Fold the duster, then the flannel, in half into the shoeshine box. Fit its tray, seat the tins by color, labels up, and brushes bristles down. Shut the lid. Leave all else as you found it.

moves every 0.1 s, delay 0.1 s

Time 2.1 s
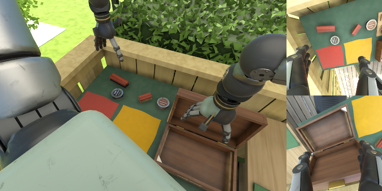C553 R555612305500600500425500566126t500425645i523574647m500574647r477574647e604516255 L460601394500600500575500434126t500576645i523426647m500426647r477426647e432490331 E542553

R500478498e500478500 L500477499e501479500
R500480498e500480500 L501479498e501481501
R500480499e500481500 L501480498e501481501
R500481499e500481501 L500481498e501481501
R500482498e500482501 L500481499e500481501
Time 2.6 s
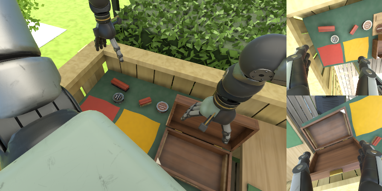C553 R555613305500600500425500566126t500425645i523574647m500574647r477574647e604516255 L460601394500600500575500434126t500576645i523426647m500426647r477426647e432490331 E542553

R500484498e500483501 L500483499e500482502
R500487498e500485502 L500487498e500485503
R500492499 L500492498e500491502
R500497499
hold
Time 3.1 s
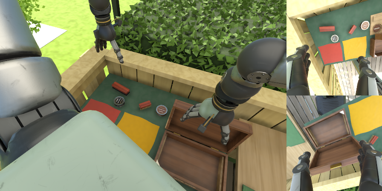C553 R555615305500600500425500566126t500425645i523574647m500574647r477574647e604517255 L460603394500600500575500434126t500576645i523426647m500426647r477426647e432491332 E542553

R500499498
hold
hold
B498500503
B488502514
B473504530
